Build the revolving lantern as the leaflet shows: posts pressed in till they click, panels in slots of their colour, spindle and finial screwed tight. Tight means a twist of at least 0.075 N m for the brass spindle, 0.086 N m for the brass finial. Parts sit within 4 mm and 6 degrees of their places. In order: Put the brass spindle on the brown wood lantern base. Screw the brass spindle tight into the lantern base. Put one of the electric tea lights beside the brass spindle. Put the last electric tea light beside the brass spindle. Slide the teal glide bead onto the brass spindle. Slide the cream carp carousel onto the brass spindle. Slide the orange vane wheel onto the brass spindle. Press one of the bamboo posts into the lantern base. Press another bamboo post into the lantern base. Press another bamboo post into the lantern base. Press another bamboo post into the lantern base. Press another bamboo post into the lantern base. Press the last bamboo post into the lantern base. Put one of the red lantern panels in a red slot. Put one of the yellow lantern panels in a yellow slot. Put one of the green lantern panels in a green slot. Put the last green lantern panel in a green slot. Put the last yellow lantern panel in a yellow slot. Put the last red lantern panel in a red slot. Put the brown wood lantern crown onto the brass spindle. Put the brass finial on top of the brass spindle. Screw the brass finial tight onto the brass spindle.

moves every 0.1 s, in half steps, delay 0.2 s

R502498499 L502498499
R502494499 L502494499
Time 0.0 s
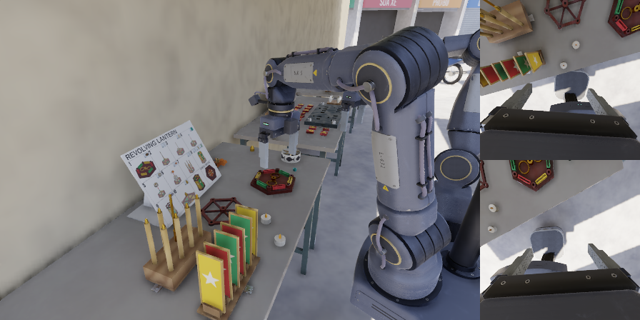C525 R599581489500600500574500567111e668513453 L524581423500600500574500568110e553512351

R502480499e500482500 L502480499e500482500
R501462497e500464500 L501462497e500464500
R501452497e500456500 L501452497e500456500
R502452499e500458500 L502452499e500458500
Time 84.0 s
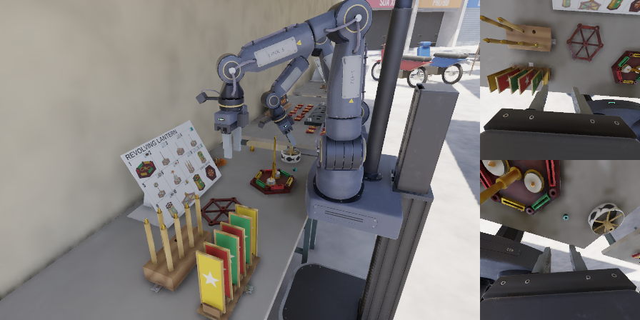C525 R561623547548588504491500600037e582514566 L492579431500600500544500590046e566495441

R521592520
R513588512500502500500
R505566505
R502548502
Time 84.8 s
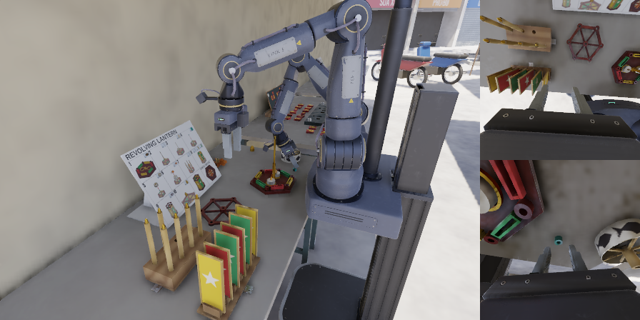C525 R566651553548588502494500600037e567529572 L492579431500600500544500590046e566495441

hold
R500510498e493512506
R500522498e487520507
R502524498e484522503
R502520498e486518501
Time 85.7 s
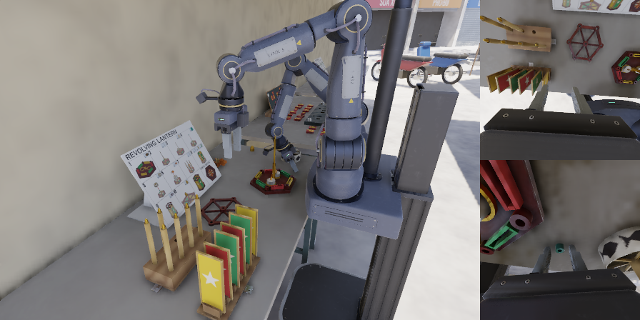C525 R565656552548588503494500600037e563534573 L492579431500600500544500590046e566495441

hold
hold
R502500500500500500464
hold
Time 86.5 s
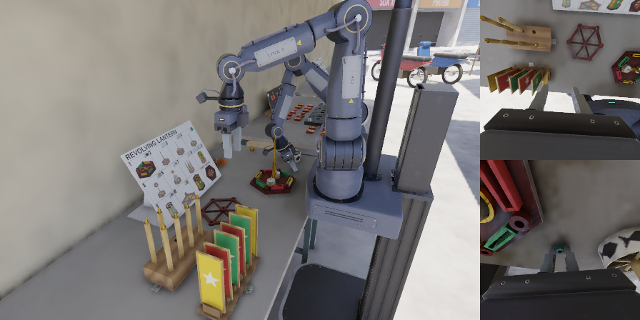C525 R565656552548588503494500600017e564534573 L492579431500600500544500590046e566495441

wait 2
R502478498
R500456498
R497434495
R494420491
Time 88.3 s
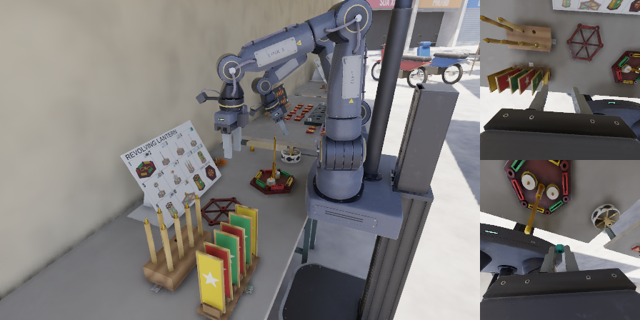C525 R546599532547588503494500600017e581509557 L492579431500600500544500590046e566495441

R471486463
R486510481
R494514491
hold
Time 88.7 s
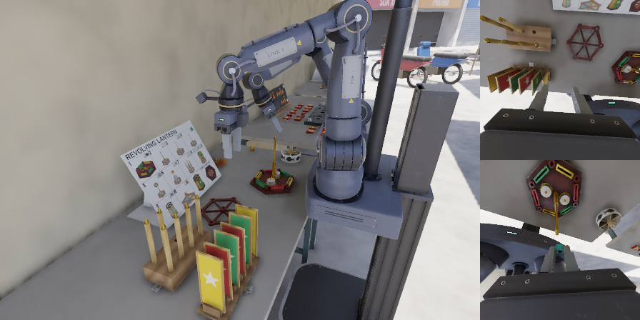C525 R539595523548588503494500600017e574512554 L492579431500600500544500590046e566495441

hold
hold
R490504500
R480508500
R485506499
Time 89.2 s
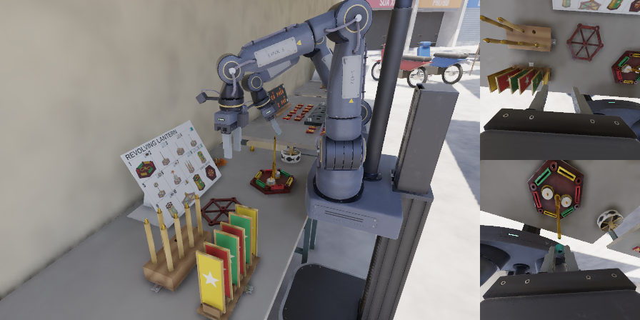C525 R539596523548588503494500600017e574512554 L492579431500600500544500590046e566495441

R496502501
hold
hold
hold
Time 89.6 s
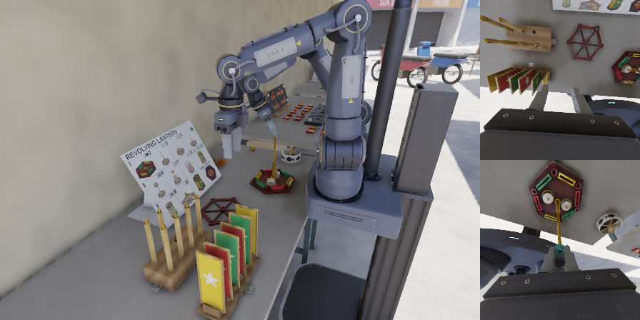C525 R535598523548588503494500600017e571513554 L492579431500600500544500590046e566495441

hold
R502500500
R502502500
R502504500
R502508500
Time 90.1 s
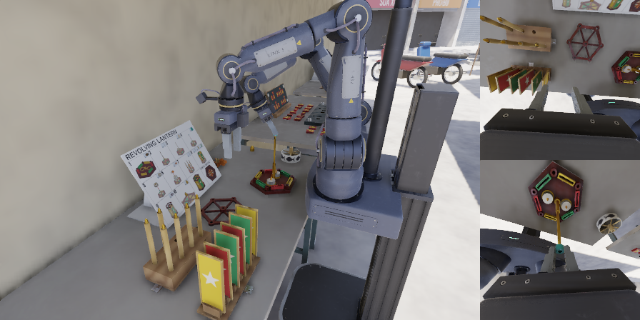C525 R535598523548588503494500600017e571514554 L492579431500600500544500590046e566495441

R504510499
R504510499
R502506500
hold
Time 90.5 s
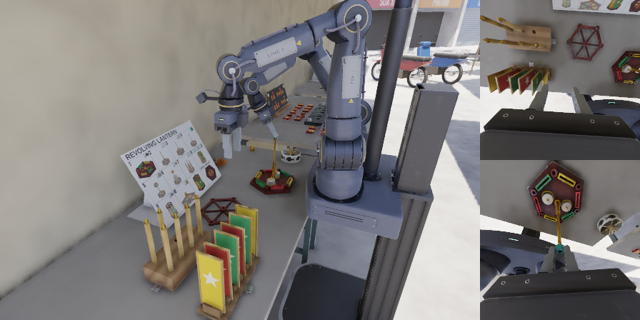C525 R536600523548588503494500600017e570514554 L492579431500600500544500590046e566495441

R502500500
hold
R502500500
R502514500
R502534500
R502552500
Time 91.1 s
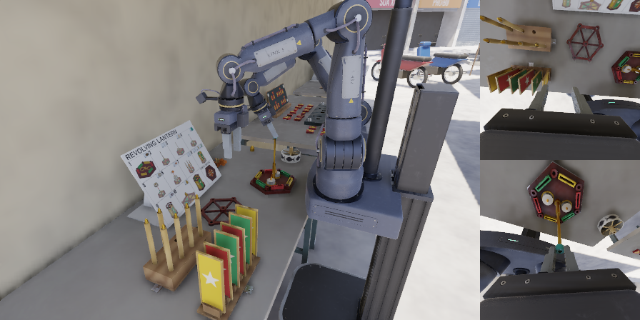C525 R535601523548588503494500600017e569515554 L492579431500600500544500590046e566495441

R502558500
R502558500
R502558500
R502560500
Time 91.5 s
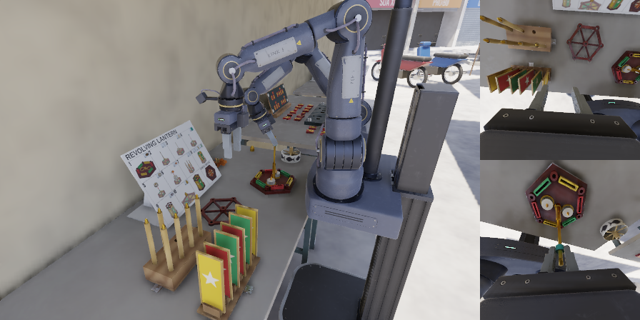C525 R535612523548588503494500600017e564519554 L492579431500600500544500590046e566495441

R502560500
R502556500
R502546500
R502528500
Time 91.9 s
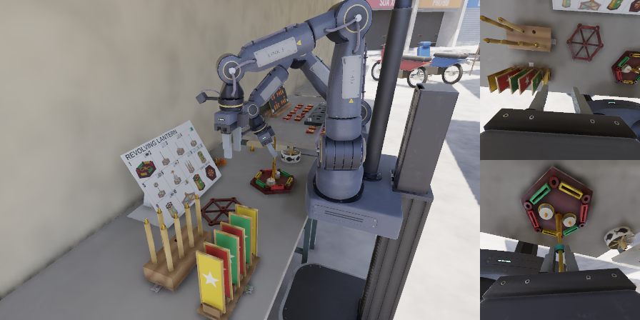C525 R535625523548588503494500600017e558525554 L492579431500600500544500590046e566495441

R502512500
hold
hold
R502498500500500500511
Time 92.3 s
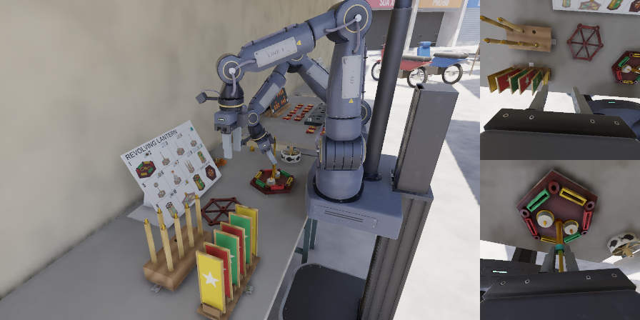C525 R535631523548588503494500600017e556527553 L492579431500600500544500590046e566495441

hold
hold
hold
hold
hold
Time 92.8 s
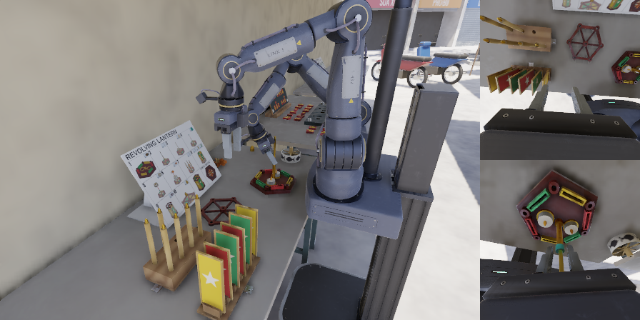C525 R535631523548588503494500600028e556527553 L492579431500600500544500590046e566495441

R502478502500500500510
R502454502
R502430500e532470507
R502416500
R502406502
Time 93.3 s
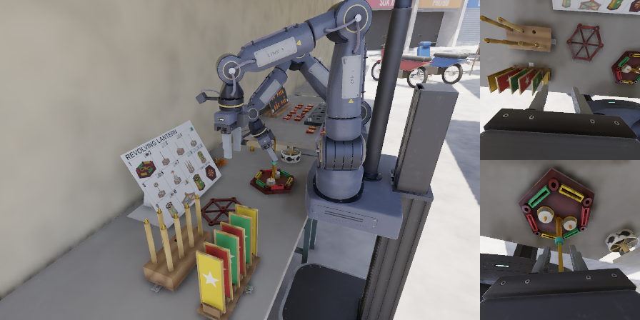C525 R535624523548588503494500600038e558524553 L492579431500600500544500590046e566495441

R505402503
R511404514
R519418531
R529456555
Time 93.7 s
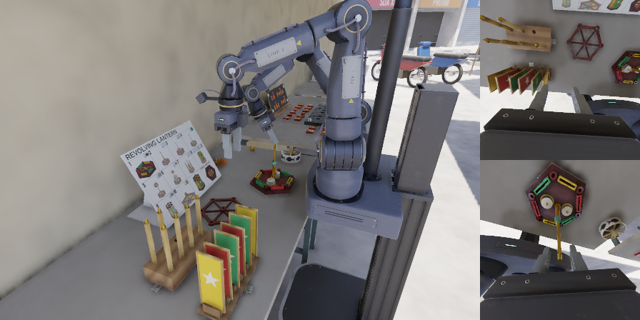C525 R536601524547588503494500600038e571514554 L492579431500600500544500590046e566495441

R537498574
R538530580
R538546582500500500500
R540552579
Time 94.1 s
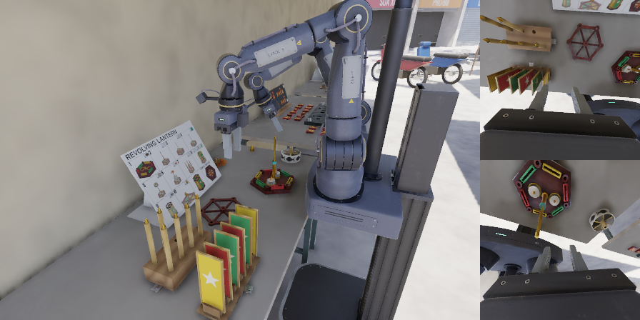C525 R543599538548588503494500600038e581511559 L492579431500600500544500590046e566495441

R540552579
R537550576
R537552574e512516534
R537556574
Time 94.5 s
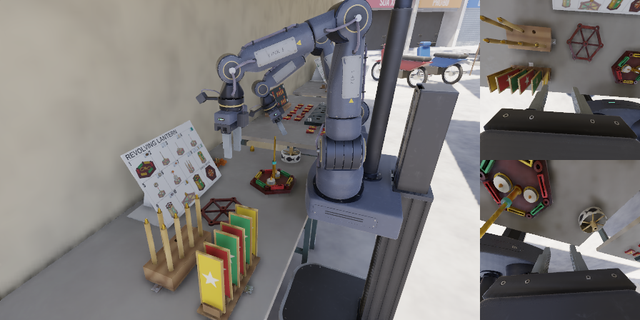C525 R550609553548588503494500600038e584512564 L492579431500600500544500590046e566495441

R537558574
R536558572500500500500
R536558570
R533556565
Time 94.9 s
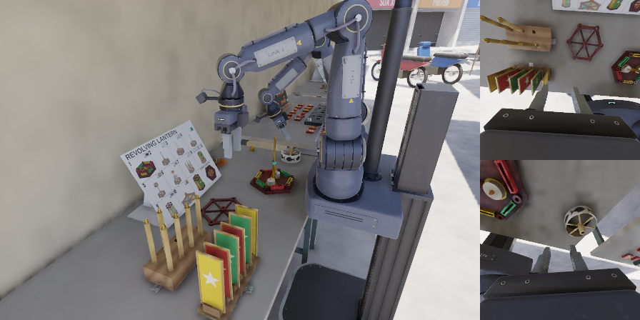C525 R559623572548588502494501600038e587517573 L492579431500600500544500590046e566495441

R531552557
R524540544
R517528529
R510514516
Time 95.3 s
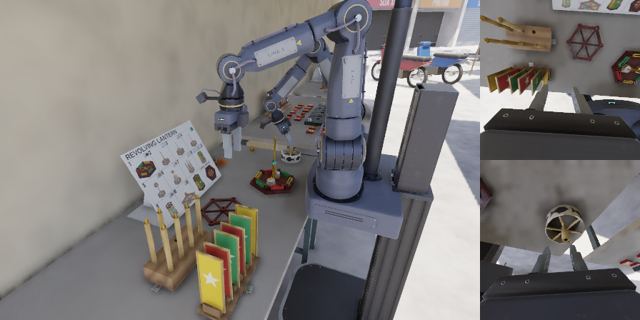C525 R565634584548588502494501600038e586522579 L492579431500600500544500590046e566495441

hold
hold
R502498498
hold
hold
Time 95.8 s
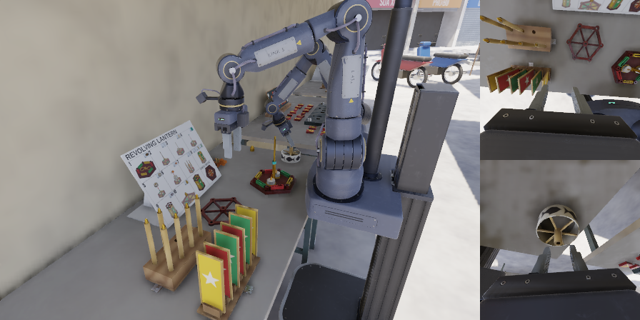C525 R566636586548588502494500600038e586523580 L492579431500600500544500590046e566495441

R502516498
R501532496
R501538496
R502530498
R502518498
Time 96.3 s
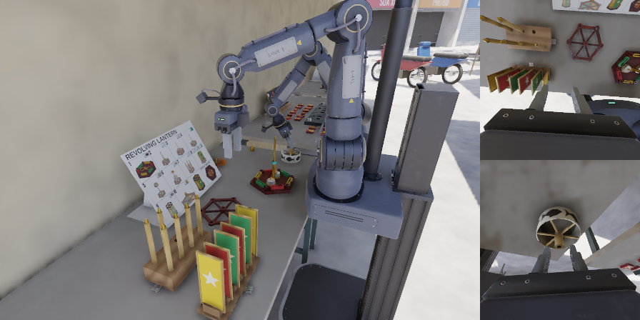C525 R566641586548588502494500600038e583526581 L492579431500600500544500590046e566495441

hold
hold
hold
hold
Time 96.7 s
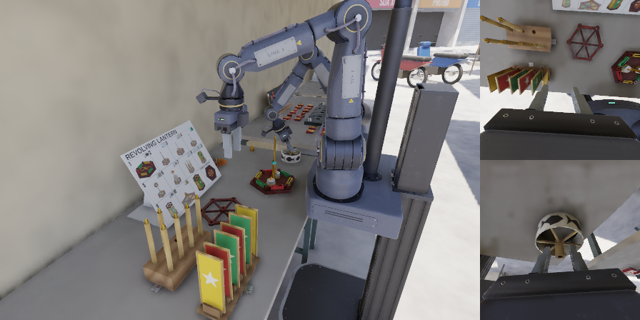C525 R566644585548588502494500600038e582528582 L492579431500600500544500590046e566495441

hold
R502498498
hold
hold
hold
R502498500500500500462
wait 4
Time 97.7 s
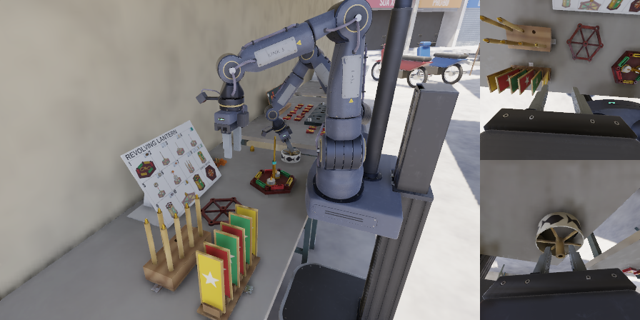C525 R566644585548588502494500600020e582527582 L492579431500600500544500590046e566495441

hold
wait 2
R498480492
R492460483
R485442469
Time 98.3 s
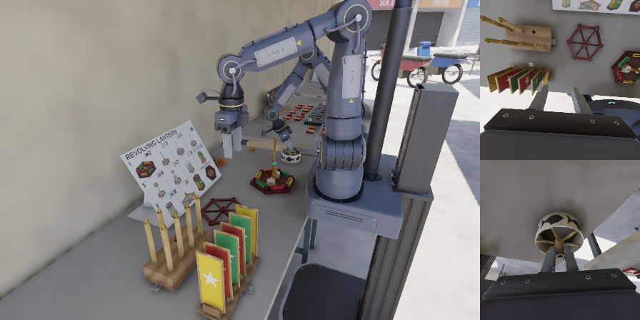C525 R566644585548588502494500600017e582526581 L492579431500600500544500590046e566495441

R478430454
R473424444
R473422441
R473422441e514472472
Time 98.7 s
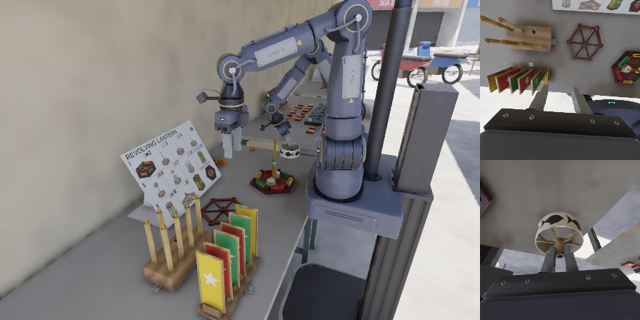C525 R562631578548588503494500600017e586518575 L492579431500600500544500590046e566495441

R470418439
R469420441
R468422439
R468426439
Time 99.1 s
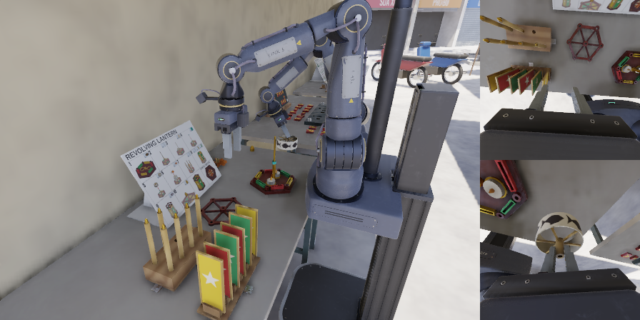C525 R555613565548588503494500600017e589512568 L492579431500600500544500590046e566495441

R463426436
R462432437
R459434433500500500500
R459434433
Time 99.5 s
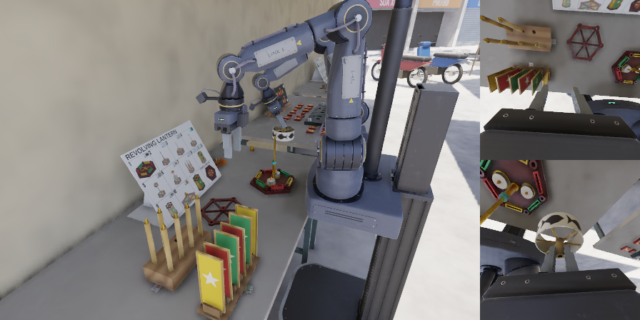C525 R547597552548588503494500600017e587509562 L492579431500600500544500590046e566495441

R459440433
R459462423
R462488418
R470516427
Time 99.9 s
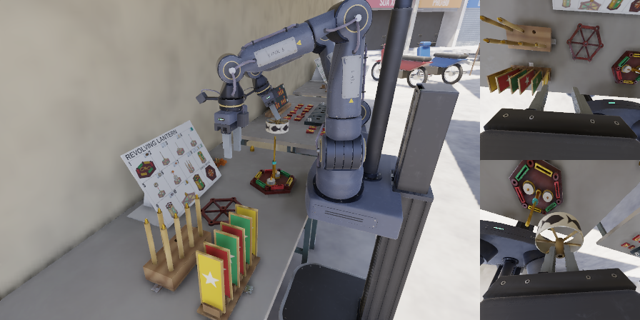C525 R538584537548588503494500600017e580509556 L492579431500600500544500590046e566495441

R480536445
R491542469
R499538488
R502522498e489510506
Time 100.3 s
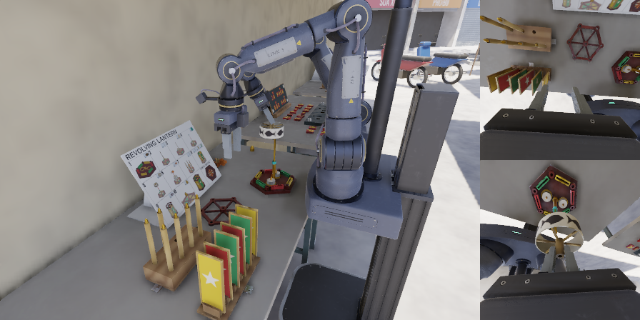C525 R532587524548588503494500600017e572512552 L492579431500600500544500590046e566495441

hold
hold
hold
hold
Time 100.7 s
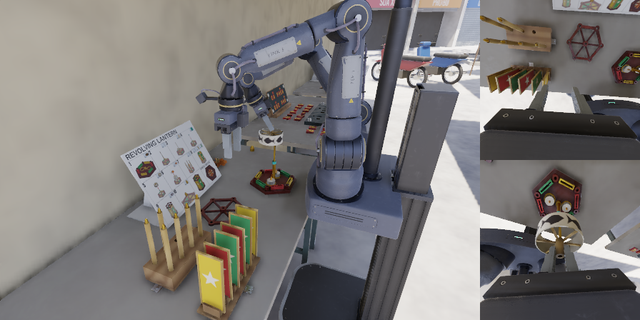C525 R531592522548588503494500600017e570514552 L492579431500600500544500590046e566495441

hold
R504500501
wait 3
R513500501
R523502503
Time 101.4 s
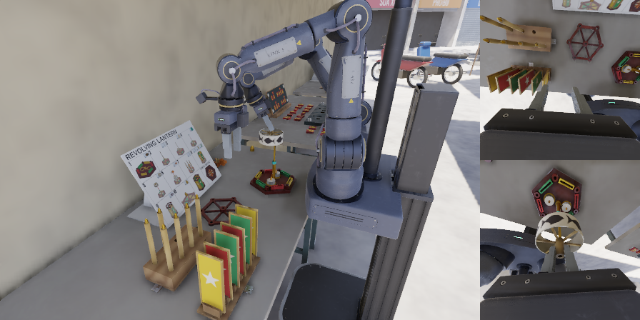C525 R531593522548588503494500600017e570514552 L492579431500600500544500590046e566495441

R525502503
R519504502
R511502502
hold
